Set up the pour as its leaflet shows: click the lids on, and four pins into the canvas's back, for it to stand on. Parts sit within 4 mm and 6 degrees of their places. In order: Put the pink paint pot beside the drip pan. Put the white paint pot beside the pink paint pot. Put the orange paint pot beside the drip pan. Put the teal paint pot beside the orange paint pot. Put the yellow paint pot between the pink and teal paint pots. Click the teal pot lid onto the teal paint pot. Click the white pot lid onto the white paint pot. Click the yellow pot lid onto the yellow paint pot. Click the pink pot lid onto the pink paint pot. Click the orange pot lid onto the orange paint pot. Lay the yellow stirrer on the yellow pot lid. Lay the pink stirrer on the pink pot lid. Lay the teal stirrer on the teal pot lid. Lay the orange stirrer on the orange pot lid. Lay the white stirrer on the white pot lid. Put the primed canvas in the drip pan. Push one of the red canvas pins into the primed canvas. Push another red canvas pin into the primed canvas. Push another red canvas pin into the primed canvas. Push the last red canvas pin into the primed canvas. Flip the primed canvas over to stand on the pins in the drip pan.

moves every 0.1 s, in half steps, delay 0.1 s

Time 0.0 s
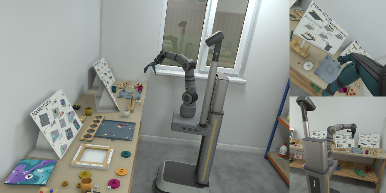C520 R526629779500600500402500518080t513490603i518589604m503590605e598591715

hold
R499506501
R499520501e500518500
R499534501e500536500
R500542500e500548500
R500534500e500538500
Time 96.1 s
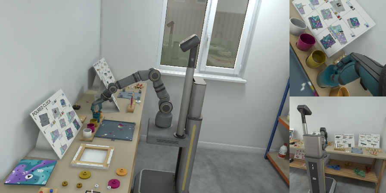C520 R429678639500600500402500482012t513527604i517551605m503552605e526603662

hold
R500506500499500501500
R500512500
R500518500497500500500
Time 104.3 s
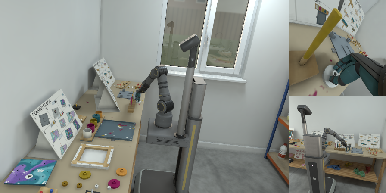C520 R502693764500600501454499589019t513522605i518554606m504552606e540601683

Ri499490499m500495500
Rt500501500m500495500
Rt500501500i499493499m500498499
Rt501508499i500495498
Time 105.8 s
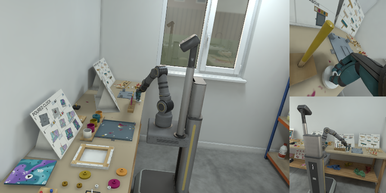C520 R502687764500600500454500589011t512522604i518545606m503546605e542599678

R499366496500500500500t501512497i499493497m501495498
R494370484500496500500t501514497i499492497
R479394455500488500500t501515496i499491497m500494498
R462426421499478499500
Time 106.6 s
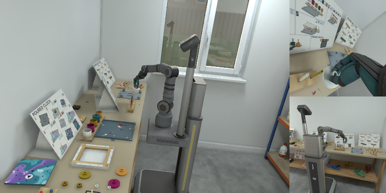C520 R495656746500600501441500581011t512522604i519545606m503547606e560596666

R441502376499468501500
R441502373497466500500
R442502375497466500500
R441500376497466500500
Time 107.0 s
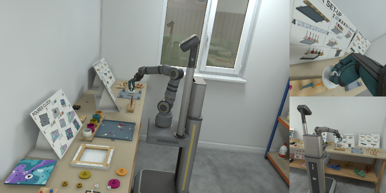C520 R483656721500600501424500565011t512522604i519545606m503547606e569598661

R441500376499468499500
R441500376499468499500
R441502376500468500500
R441502376499466501500
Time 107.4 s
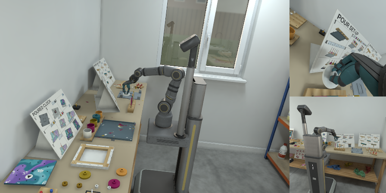C520 R473656699501600501413500549011t512522604i519545606m503547606e569598661

R441502376499466501500
R442500378497466500500
R442500378497468500500
R442500378499468501500
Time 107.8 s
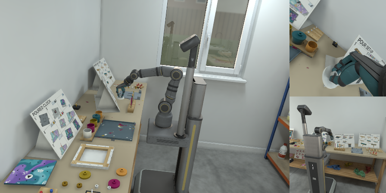C520 R465656680500600501405500533011t512522604i519545606m503547606e566597662

R442500378499468501500
R442500378499466501500
R442500378499466501500
R442500378499466501500
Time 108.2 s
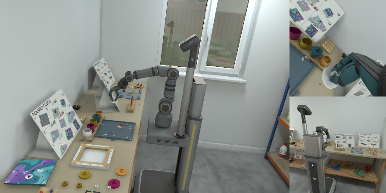C520 R453656655500600500401500511011t512522604i519545606m503547606e555596662

R442500378499468501500
R442500378500468500500
R442500378500468500500
R440500379499466501500
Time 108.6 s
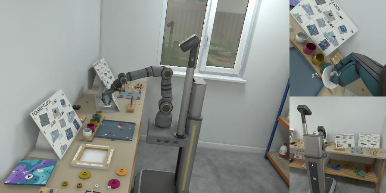C520 R444656633500600501400501491011t512522604i519545606m503547606e541598661

R440500379499466501500
R440500379499468501500
R442500378499468501500
R442502378499468501500
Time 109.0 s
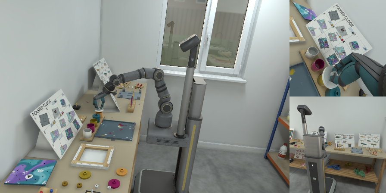C520 R434656611501600501404501471011t512522604i519545606m503547606e525604656

R442508380499468501500
R444520386499468501500
R456548411499476501500m501492496
R469572442499484501500
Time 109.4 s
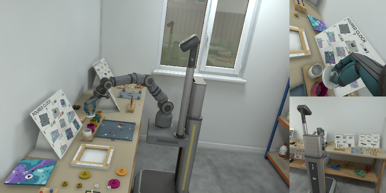C520 R424658589501600501412501453011t512522604i519545606m503547606e509618646

R483572472499492501500
R492552491
R497526500
R500512503
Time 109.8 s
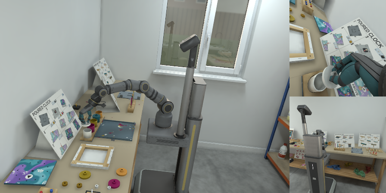C520 R421670583501600500414500448011t512522604i519545606m504546606e506622644

hold
hold
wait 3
R501498504
hold
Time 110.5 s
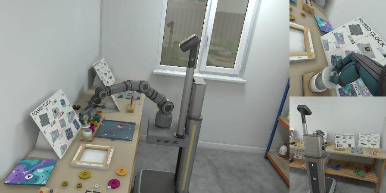C520 R421671583500600500414500448011t512522604i519545606m504546606e507622644

R501498504
hold
hold
R511516503502500506500
R520532504504500510500
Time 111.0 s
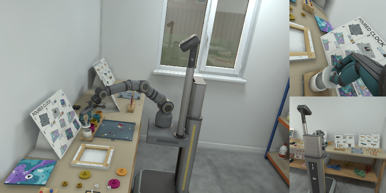C520 R421671584500600500414500448011t512522604i519545606m504546606e507622644

R521538505
R511530503
R503518503
hold
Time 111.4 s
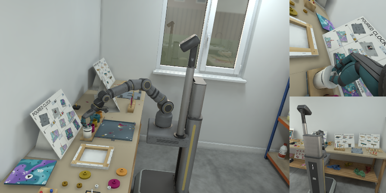C520 R424677584496600502414497448011t512522604i519545606m504546606e510618645

R501502501
hold
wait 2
R500504503
R499510501
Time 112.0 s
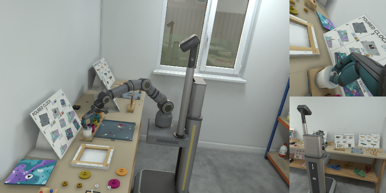C520 R424678584496600502414497448011t512522604i519545606m504546606e510618645

R500518503t502515496i498492497
R500520500
R501526501
R500534503
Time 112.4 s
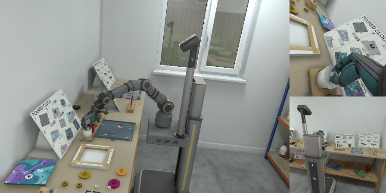C520 R424679584495600501414496448011t512521605i518544606m504546606e509618645

R500530503
R500534503t501515496i499490496m500495498
hold
hold
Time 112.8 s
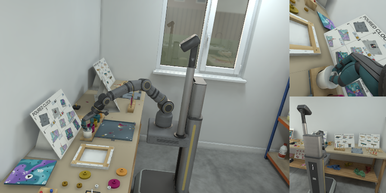C520 R424680584495600501414496448011t512522604i517545606m504547606e509619645

hold
R500518503t501507499i500495498m500497499
R500506503t500501500i500501500m500499500
R500502503t500499500m500501500
R500498503t500498500i500502500m500502500
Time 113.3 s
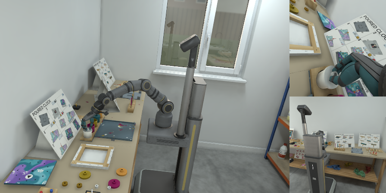C520 R424680584496600501414497448012t512521604i517546606m504547606e509619645

R501492501t500498500i500502500m500503500
R501480499t500497500i500503500m500503500
R509456484499496499500t500493500i500514499m500512499
R521440463499490499500t500490500i500516499m500514499
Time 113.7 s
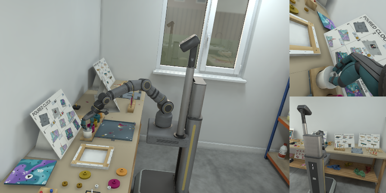C520 R425677583496600501415497448021t512518604i517551606m504552606e510618645

R539450430497484497500t500494500
R551474409499480496500t500498500
R552492408498480494500t500502500i500502500
R543498425499484496500t501503500
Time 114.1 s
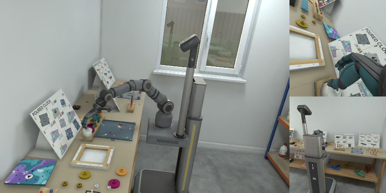C520 R431671571498600500420499440039t512512604i517564605m504564605e511619642

R525498456500490497500
R512500481
Rt500501500
hold
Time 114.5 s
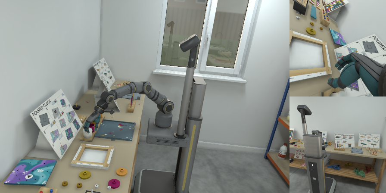C520 R436671563500600501424500436036t513515604i517564605m504564605e510622637

hold
B497503500
B489512500
B479522500
B475527500
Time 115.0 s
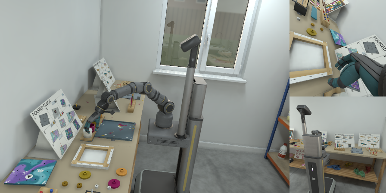C520 R438671561500600500423500436036t513515604i517564605m504564605e512622635

B478523501
B488513501
B497510500
B501518500
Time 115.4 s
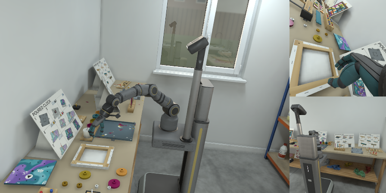C520 R446671551499600501424500435036t513515604i517564605m504564605e520621626

B500533500
R502502493500500500500 B499547501
B498557501
R499500499 B498564501
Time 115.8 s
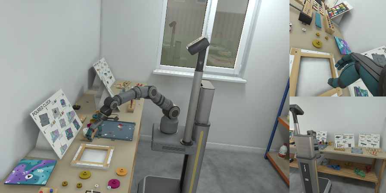C520 R445671535500600500424500435036t513515604i517564605m504564605e519621609

B498567501
B499567501
B499563501
B499555500
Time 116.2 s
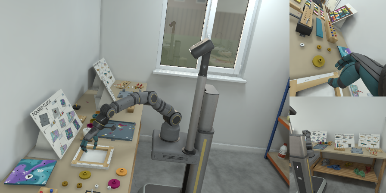C520 R444671507500600500424500435036t513515604i517564605m504564605e518622582

B499545500
B499532500
B500518500
hold
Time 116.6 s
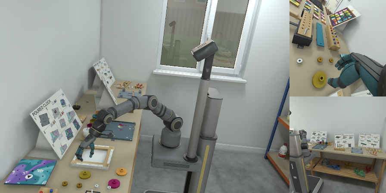C520 R443671494500600500424500435036t513515604i517564605m504564605e517621570

hold
hold
hold
hold
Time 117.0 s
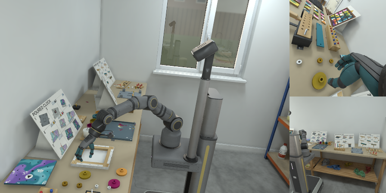C520 R443671494500600500424500435036t513515604i517564605m504564605e517621568

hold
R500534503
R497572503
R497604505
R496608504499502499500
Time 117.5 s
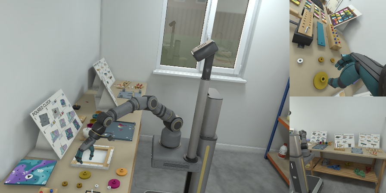C520 R443679494500600500424500435036t513515604i517564605m504564605e516623568

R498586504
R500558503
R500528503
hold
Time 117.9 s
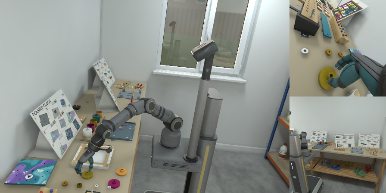C520 R442692494500600500423500436036t513515604i517564605m504564605e514626567

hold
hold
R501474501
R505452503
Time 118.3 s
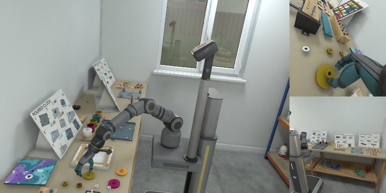C520 R442694494500600500423500436036t513515604i517564605m504564605e514626567

R512448505
R519468507
R518488505
R511496503
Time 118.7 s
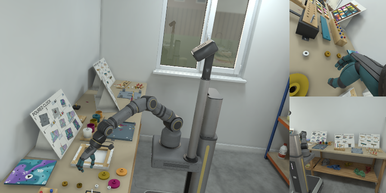C520 R445687495500600500423500436036t513515604i517564605m504564605e516622568

hold
hold
hold
R534498505
R566496505
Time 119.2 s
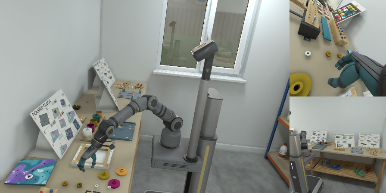C520 R446687495500600500423500436036t513515604i517564605m504564605e518620569

R595494507
R597494507
R578498506
R552498504
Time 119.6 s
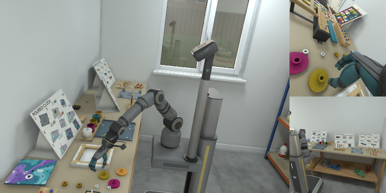C520 R463686496500600499423500436036t513515604i517564605m504564605e528610571

R527498503
hold
hold
hold
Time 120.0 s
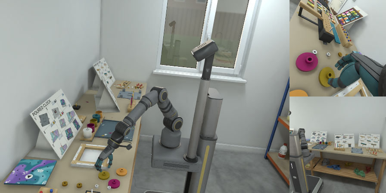C520 R466686496500600500423500436036t513515604i517564605m504564605e530609571

hold
R499520501
R499540501
R499548501501498501500
R500536500
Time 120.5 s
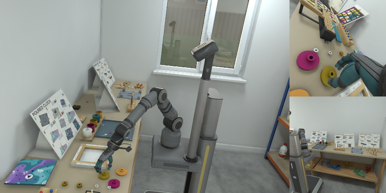C520 R466690496500600500423500436036t513515604i517564605m504564605e530610570

R499520501
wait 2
R500502503t500502500i500498500m500497500
Rt500505500i500496500m500495500
hold
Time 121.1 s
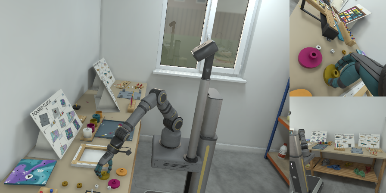C520 R466694496499600500424500435036t513515604i517564605m504564605e529611569

Ri500496500m500495500
Rt500505500i500496500m500495500
Rt500504500i500496500m500495500
Rt500505500i500495500m500495500
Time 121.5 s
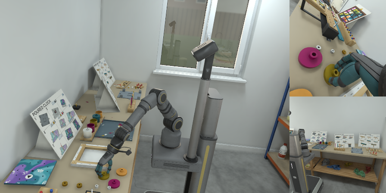C520 R466694496499600500424500435027t513518605i517559605m504557605e529611569

Rt500505500i500496500m500495500
Rt500506500i500496500m499500500
R499504501t500507500i500495500
Rt500507499i500495500
